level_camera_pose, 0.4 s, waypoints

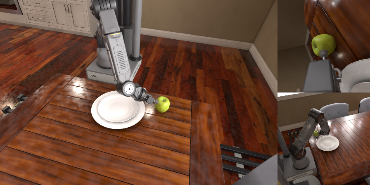R 124 587 625, 80 57 17, -43 75 -50, 0. Base. Camera 637, 3 64 76, 100 -5 0
R531647406580557517457575450000 B500500500

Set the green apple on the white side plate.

R525634406580558517456575450000
